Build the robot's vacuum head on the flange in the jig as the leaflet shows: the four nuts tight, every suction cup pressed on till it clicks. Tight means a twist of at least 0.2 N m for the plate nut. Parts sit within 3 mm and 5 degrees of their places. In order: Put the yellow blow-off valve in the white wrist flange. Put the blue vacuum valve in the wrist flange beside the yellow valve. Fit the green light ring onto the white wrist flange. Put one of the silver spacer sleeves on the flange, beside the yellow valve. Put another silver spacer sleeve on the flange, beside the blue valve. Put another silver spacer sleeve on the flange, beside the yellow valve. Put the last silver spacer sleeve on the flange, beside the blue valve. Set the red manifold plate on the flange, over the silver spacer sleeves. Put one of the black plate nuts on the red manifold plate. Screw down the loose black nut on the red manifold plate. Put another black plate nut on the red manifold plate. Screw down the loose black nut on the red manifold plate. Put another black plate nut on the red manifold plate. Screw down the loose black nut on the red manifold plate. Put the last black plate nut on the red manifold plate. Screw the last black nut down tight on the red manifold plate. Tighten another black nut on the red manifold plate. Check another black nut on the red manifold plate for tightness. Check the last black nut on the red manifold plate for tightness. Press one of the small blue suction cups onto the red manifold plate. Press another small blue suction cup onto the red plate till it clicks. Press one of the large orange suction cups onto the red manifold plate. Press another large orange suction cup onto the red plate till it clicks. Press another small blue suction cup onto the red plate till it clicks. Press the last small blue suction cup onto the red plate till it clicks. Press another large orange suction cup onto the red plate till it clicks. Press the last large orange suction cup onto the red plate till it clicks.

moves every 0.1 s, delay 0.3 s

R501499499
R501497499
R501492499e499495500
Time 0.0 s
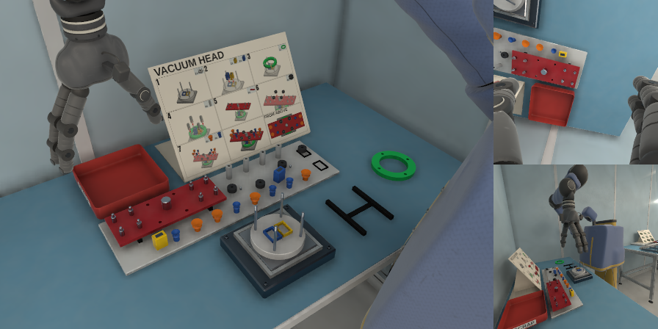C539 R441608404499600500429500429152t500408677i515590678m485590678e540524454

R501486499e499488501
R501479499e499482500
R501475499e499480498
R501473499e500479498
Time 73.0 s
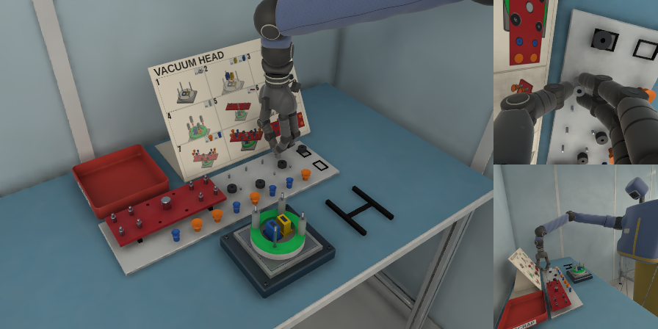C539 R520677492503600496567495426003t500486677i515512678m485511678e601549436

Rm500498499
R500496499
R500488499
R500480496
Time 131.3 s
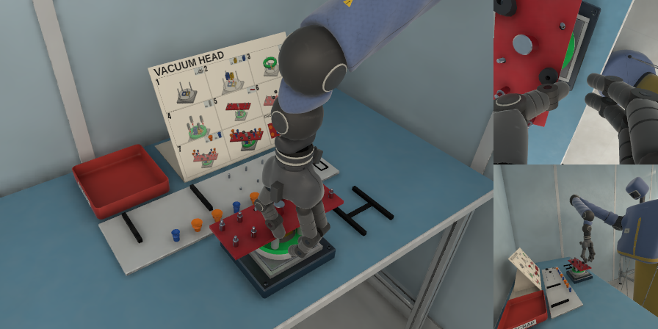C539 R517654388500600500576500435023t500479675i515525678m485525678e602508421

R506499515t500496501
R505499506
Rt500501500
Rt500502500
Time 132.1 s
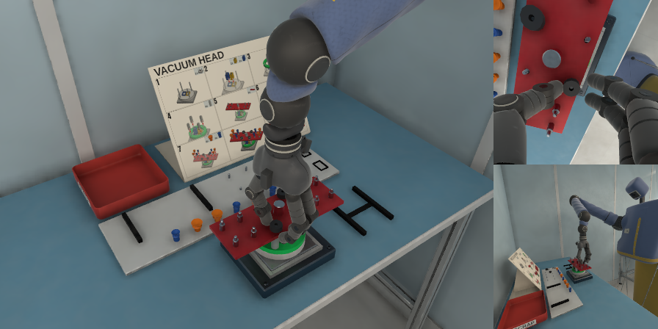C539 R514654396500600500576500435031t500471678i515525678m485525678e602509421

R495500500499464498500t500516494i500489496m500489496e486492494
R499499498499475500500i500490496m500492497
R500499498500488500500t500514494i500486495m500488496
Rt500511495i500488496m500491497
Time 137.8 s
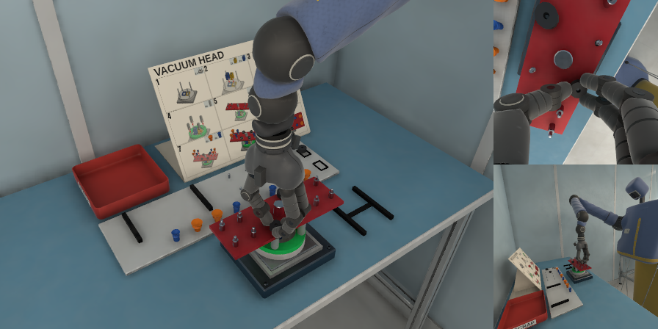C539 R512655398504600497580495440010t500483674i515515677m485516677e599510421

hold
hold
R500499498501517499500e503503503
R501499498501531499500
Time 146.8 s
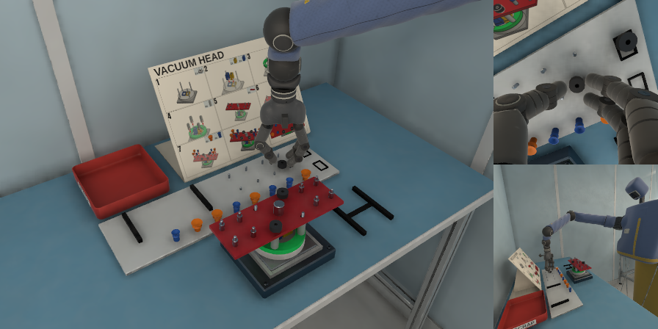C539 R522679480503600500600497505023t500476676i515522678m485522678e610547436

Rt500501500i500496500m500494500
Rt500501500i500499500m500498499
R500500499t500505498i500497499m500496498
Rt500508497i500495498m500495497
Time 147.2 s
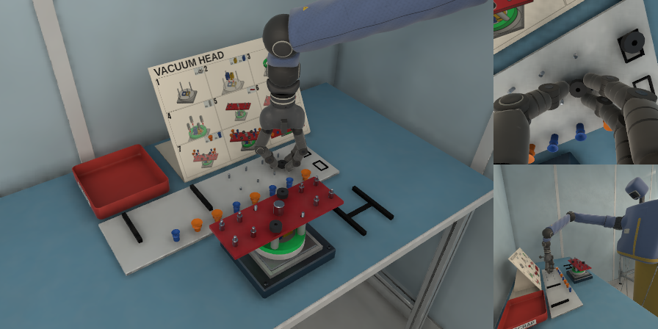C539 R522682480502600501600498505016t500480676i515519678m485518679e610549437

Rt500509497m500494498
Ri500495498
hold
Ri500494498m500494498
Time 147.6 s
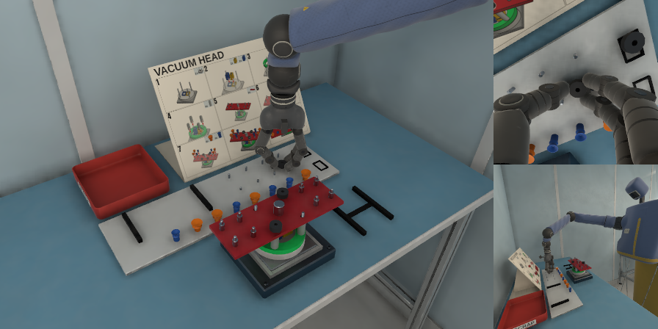C539 R522682480502600501600498505014t500481676i515518678m485517678e610549437

R500498498
R500490497500501500500
R500478493500502500500
R501466483500504500500
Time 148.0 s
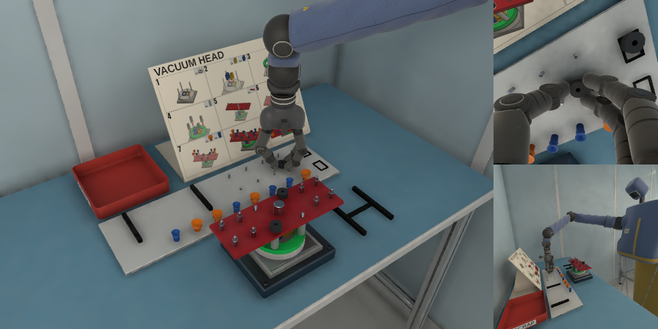C539 R522682480502600501600498505014t500481676i515518678m485517678e610549437

R501460471500508500500
R501460462500511500500
R502462457499513499500e515481494
R502465453499514499500e513482494
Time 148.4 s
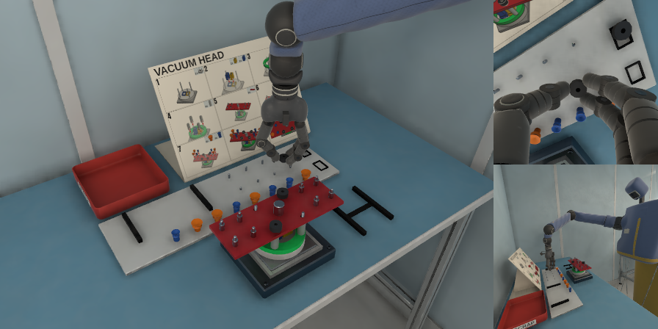C539 R523672475502600501600498500014t500481676i515519678m485517678e613544436

R502467451499514499500e514486495
R502471449499514499500e512487495
R502473447499515499500e506474490
R502475446499516499500e505473489
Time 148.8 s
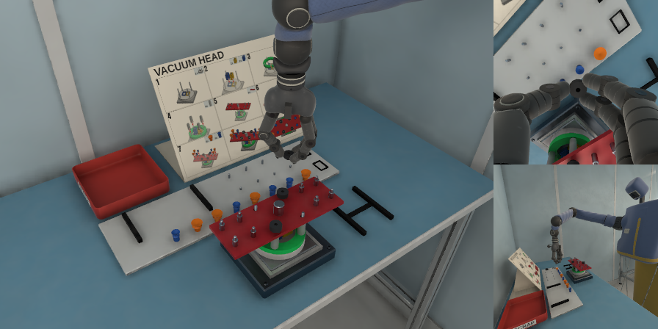C539 R524657456502600501598499481014t500481676i515519678m485517678e621535433

R502477445499516500500e506482492
R503484445499516500500
R503490445499516499500
R503502449498515499500
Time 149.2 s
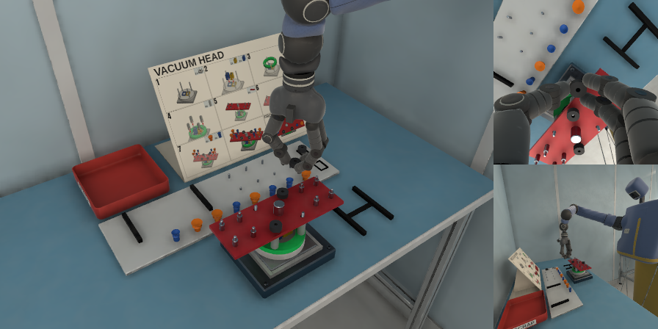C539 R525646434502600501591499459014t500481676i515519678m485517678e625525429

R501512457498513499500
R500517473499508500500e494511505
R500516487499504500500
R500510495
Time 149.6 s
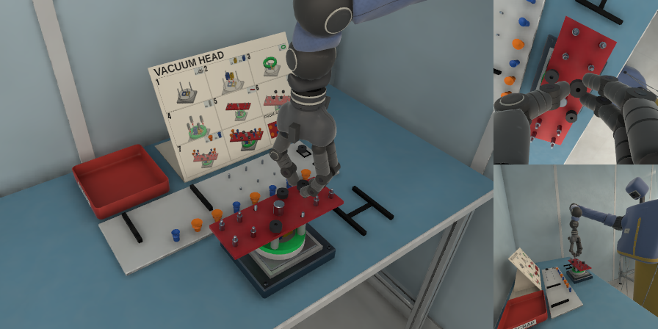C539 R526644412501600500580499440014t500481676i515519678m485517678e626523428

R500504497
hold
hold
hold
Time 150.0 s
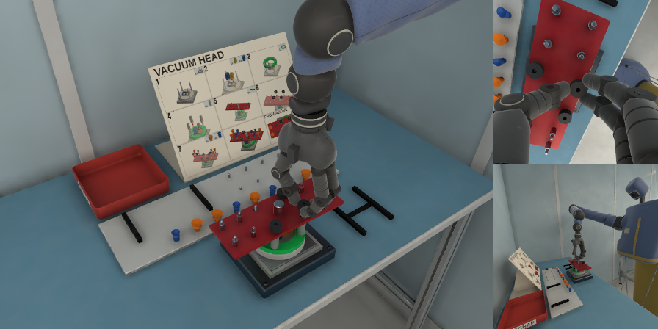C539 R527650407502600499576498435014t500481676i515519678m485517678e624527430

R499500499
R499502499501500500500
R500503498
R500503498
R499503499
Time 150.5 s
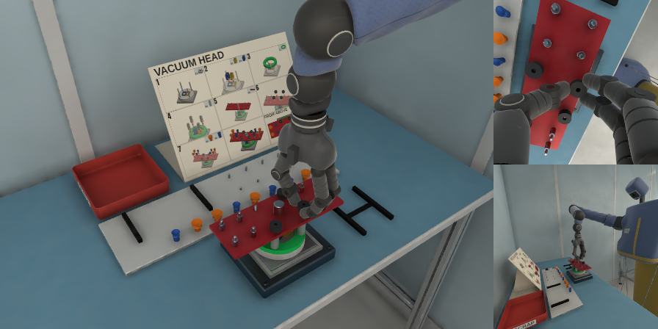C539 R526651407502600499576498435014t500481676i515519678m485517678e624527430

R499503499
R500503498
R500503498
hold
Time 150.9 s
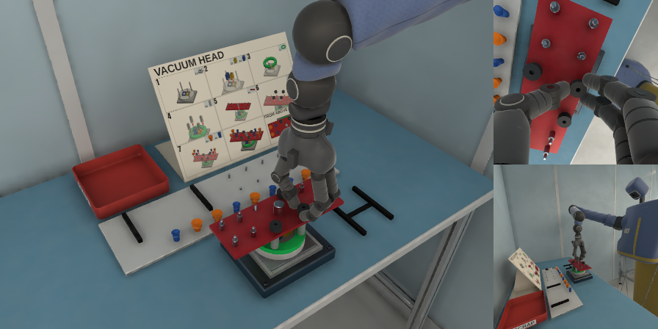C539 R526653407502600499576498435014t500481676i515519678m485517678e623528431

R499500499
R499499499
hold
hold
hold
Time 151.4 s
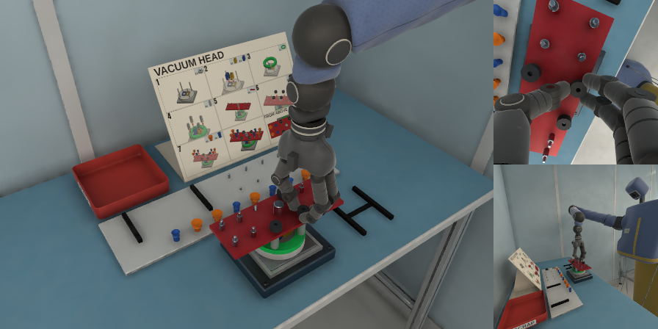C539 R527654407502600499576498435014t500481676i515519678m485517678e623529431

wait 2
R500499499501519500500
R500499499501538500500
R500499499501546500500e506509503
R501499499500547500500
R501499499500548500500e507508502
R501499499500547500500t500506498m500495498
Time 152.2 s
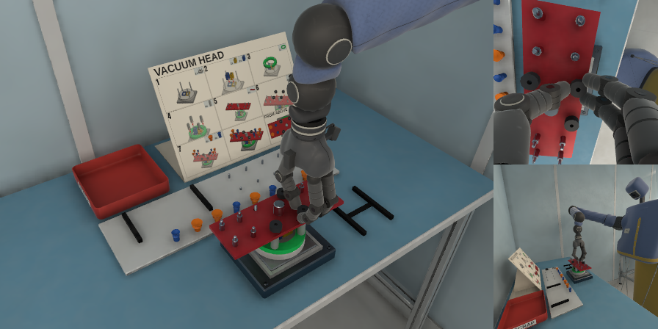C539 R527654407501600500556499417014t500481676i515519678m485517678e624531432

R500499498501533500500t500503499i500497499m500498499e503503500
R500499498500514499500t500499500i500501500m500501500e500495498
R499498498500503499500t500498500i500502500m500502500
Rt500497500i500503500m500503500
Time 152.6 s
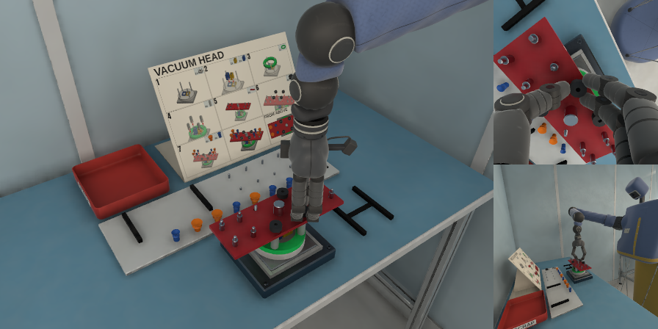C539 R527654408500600499488499401014t500481676i515518678m485517678e626534432

R500499499t500497500i500504500m500504500
Rt500496500i500504500m500506500
hold
hold
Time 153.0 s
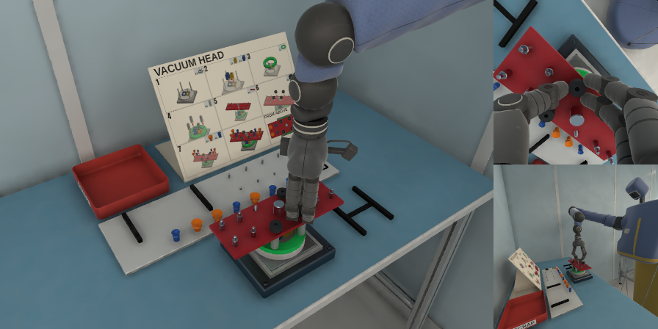C539 R527654407501600499475499403019t500478677i515520678m485519678e625532432

R499499497500488501500e498490496
R500499495501472501500
R501498493501464501500e499490496
R502498493500464500500
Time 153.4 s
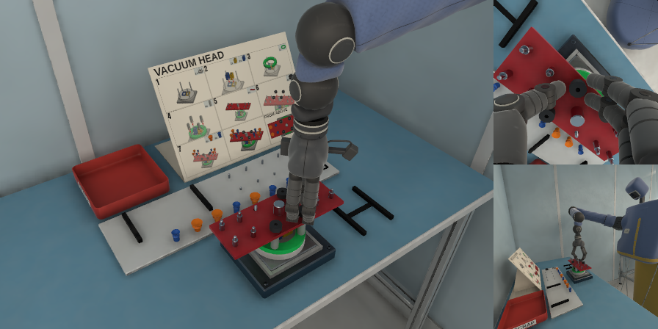C539 R527654407501600499476499403027t500474677i515524678m485524678e625532432

R508498493500474500500
R519499490
R521499485500498500500
R515499478t500507498
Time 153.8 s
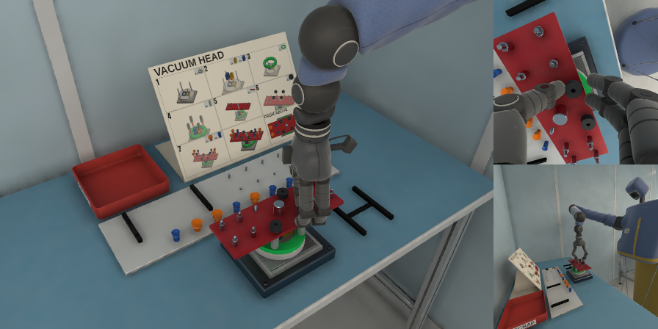C539 R528654406500600500523500403029t500473677i515524678m485524678e624526430

R501499477500500500500e496499500
R487499481t500506498e483497501
R477499490
R472499501
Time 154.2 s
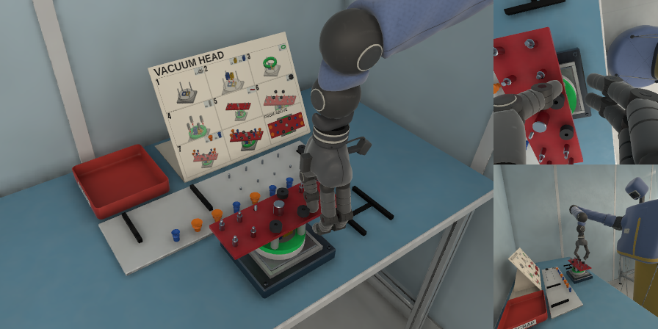C539 R535654400500600500532500405031t500471677i515524678m485524678e630527429

R477500510t500498501
R486500518t500496502
R499499519t500495502
R513499516t500495502
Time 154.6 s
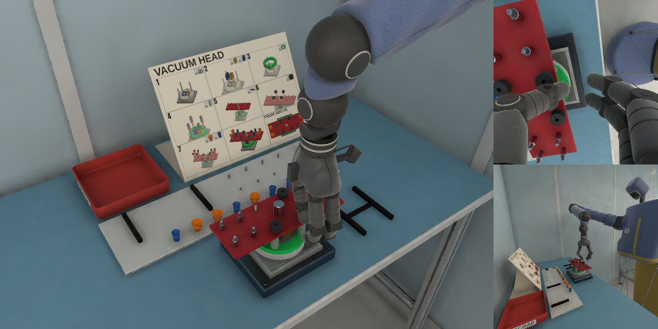C539 R527653396500600500533500406022t500480674i515524678m485524678e620525430

R522499507e526501498
R528499497t500499500
R523499486t500503499
R515499479t500506499
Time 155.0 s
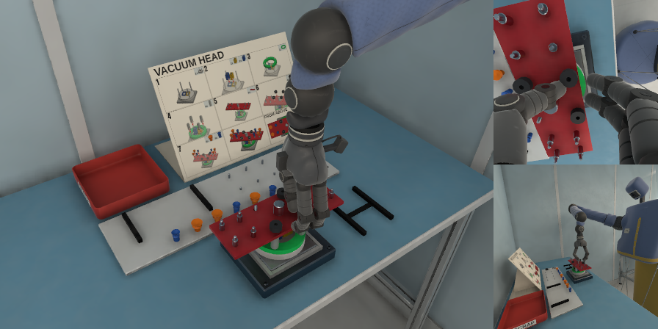C539 R526654404500600500533500406029t500473677i515524678m485524678e622527430

R501499478t500508498
R487499481t500507498
R476499489t500504499e475498502
R471499500
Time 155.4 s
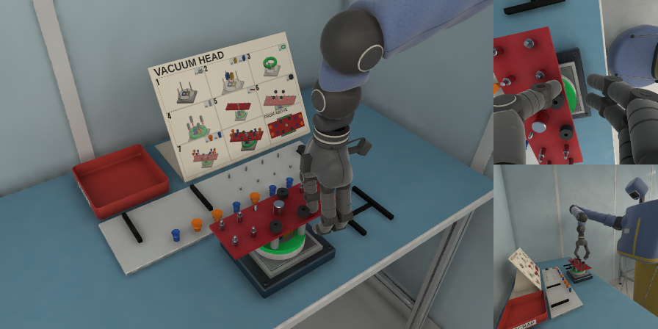C539 R535654400500600500532500405033t500469678i515524678m485524678e630526429

R476500510t500496502
R486500517t500494502
R500499519t500494502
R512499516t500494501
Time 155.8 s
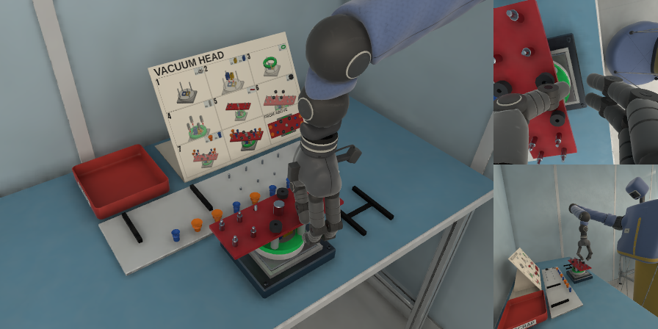C539 R527654396500600500532500405021t500481675i515524678m485524678e620525430

R522499507t500496501e525502498
R527499497
R523498486t500503499
R515499479t500506498
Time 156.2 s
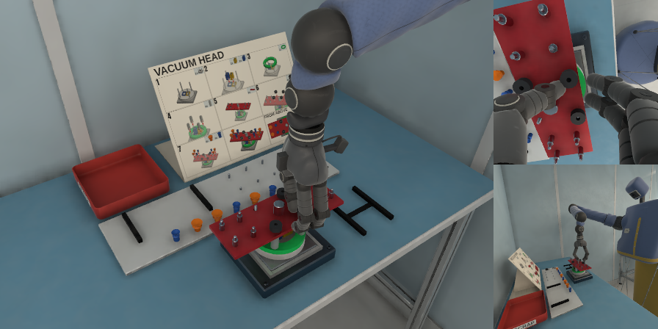C539 R526654404500600500533500405029t500472677i515524678m485524678e622527430

R501499478t500508498
R487499481t500507498
R476499489t500504499e475498502
R471499499e474498501
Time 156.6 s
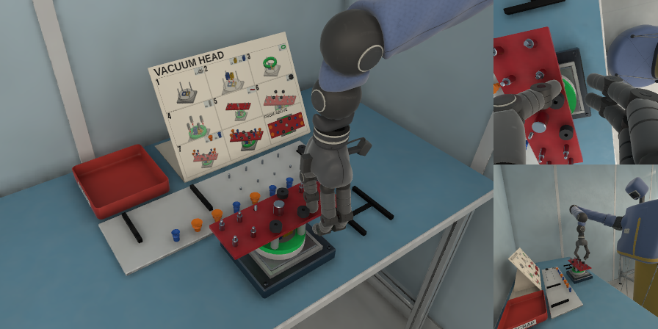C539 R535654400500600500532500405033t500469678i515524678m485524678e630526429

R476500510t500496502
R485500518t500494502
R499499519t500494502
R512499516t500494502
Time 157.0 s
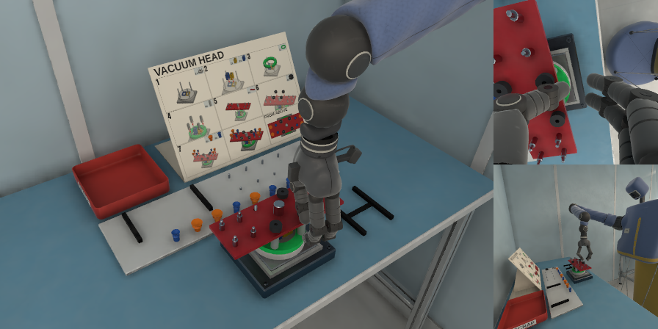C539 R527654396500600500532500405021t500480674i515524678m485524678e620525429

R514499510
hold
hold
Rt500502499
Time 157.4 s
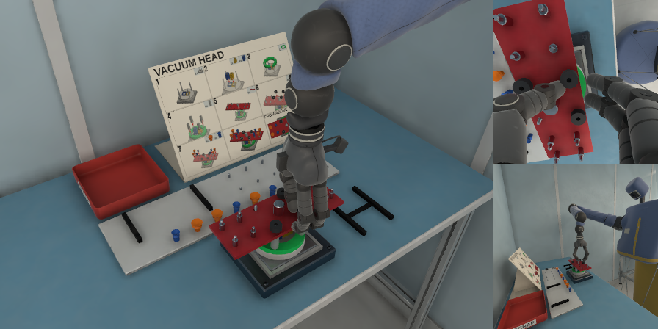C539 R526654404500600500533500405029t500473677i515524678m485524678e622526430

R499498498
Rt500503499
R503498497t500504499
R513499494
